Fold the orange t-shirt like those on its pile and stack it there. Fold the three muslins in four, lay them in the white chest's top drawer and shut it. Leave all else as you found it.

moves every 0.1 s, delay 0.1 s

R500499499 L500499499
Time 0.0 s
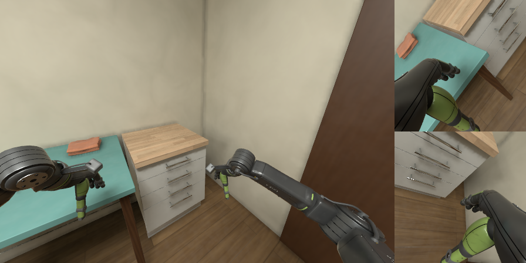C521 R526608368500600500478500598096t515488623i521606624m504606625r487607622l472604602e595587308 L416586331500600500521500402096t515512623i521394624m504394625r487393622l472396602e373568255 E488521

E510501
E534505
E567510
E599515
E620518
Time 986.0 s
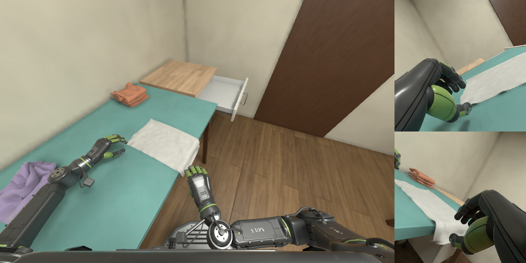C548 R490632309466566567484426565026t515526624i521567626m504567625r488568622l473570609e588620264 L411629346543566562476574437027t515475625i521433625m504432625r487432622l472430610e386605229 E500548

hold
hold
hold
hold
hold
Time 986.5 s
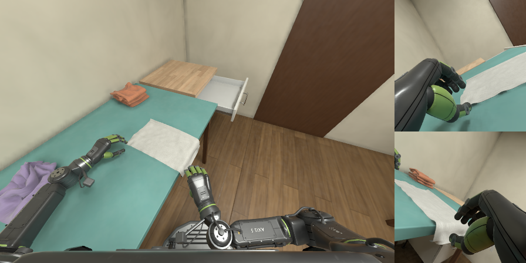C548 R490631309466566567484426565026t515526624i521567626m504567625r488568622l473570609e588620264 L411629346543566561476574437027t515475625i521433625m504432625r487432622l472430610e386605229 E500548

R505493500t500493500i500507500m500507500r500507500l500507500 L506491497t500506500i500493500m500493500r500493500l500493500
R509485501t500481500i500519500m500515500r500515500l500518500 L512483495t500518500i500481500m500482500r500485500l500482500
R513479502t500481500i500520500m500515500l500519500 L519475493t500519500i500480500m500481500r500485500l500481499
R516476502m500514500r500513500e514490506 L524472491r500487500
R517476504r500508500 L527473490r500492500
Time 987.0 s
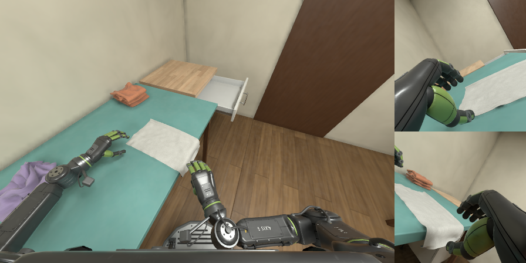C548 R494626309466566567484426565055t515512624i521583626m504580626r488580622l472586610e591618265 L415623344543566561476574437056t515488625i521417626m504417625r487419622l472414610e383601226 E500548

R516478505 L527477490i500499500
R516480506 L528481490501500500500
R516482508501500500500 L530484490
R516483509502499500500 L532485490502500500500
R517484510503499499500 L533486491503500500500
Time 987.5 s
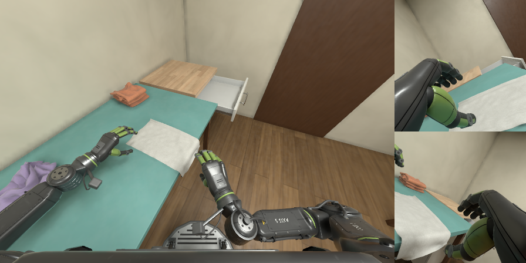C548 R503614313465566567483426565067t515506624i521588626m504587626r488588622l472590609e599612267 L432610338543566562476574438067t514495625i521412626m504412625r487412622l472410609e377591224 E500548

R517485511504500499500e518482505 L534488492504499501500
R517486512504499500500 L535488493504499501500e497498513
R517487513504499500500 L536489493505499500500e500504515
R517488514505499499500 L538490493505499500500e503510518
R517489515506498499500 L539491494506498500500
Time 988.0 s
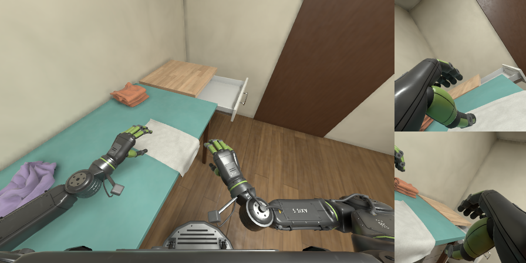C548 R512606319465561571481421559067t515506624i521588626m504587626r488588622l472590609e609602269 L451604334541561568476579443067t514495625i521412626m504412625r487412622l472410609e374588230 E500548

R518490516507498500500 L540493494507498500500
R518492517507499500500 L542495494507498500500
R516494517507499500500 L541496495507498500500
R513496515506499500500 L533498496506498500500
R509498510504499500500 L523499497504499500500e523524502
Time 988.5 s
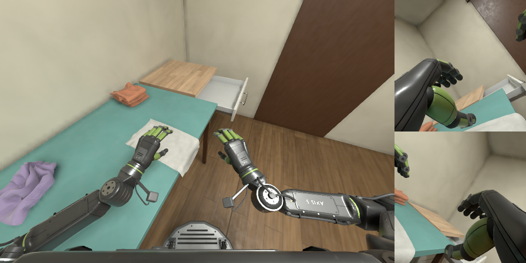C548 R520601328464553577479415549067t515506624i521588626m504587626r488588622l472590609e618591266 L470601331538553576478585452067t514495625i521412626m504412625r487412622l472410609e384604239 E500548

R504499505 L512499498
R501499501501500500500
L499500500500500500500
hold
hold
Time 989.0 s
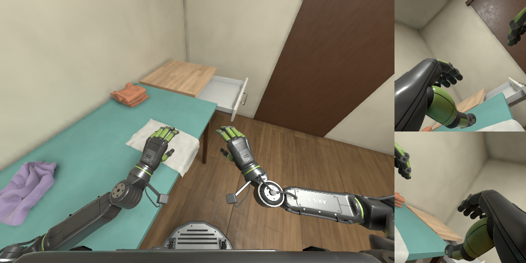C548 R522601331463550578479413545067t515506624i521588626m504587626r488588622l472590609e620589265 L477601331537550578479587455067t514495625i521412626m504412625r487412622l472410609e390611240 E500548

hold
R499499500 L499500500
hold
R499499500 L499500500
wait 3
B500497504
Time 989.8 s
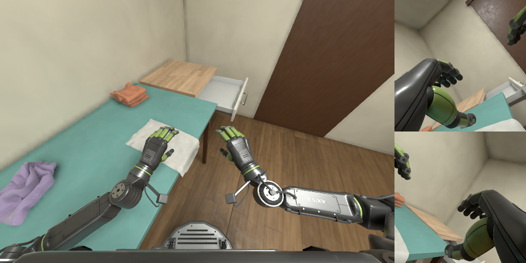C548 R522601331463550578479413545067t515506624i521588626m504587626r488588622l472590609e619590265 L476601331537550578479587455067t514495625i521412626m504412625r487412622l472410609e390611240 E500548

B500491512
B501484521
B501477529
B501471537
B502466544
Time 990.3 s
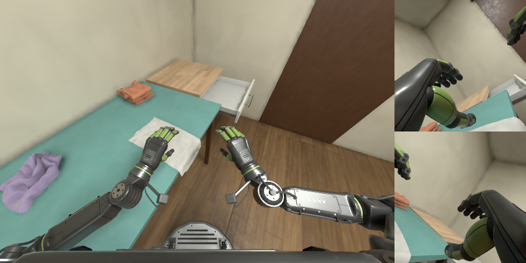C548 R522601331463550578479413545067t515506624i521588626m504587626r488588622l472590609e619590263 L477601331537550578479587455067t514495625i521412626m504412625r487412622l472410609e390611242 E500548

B502460551
B503455557
L501500500 B504451564
R502500501 B504448568
B504444572
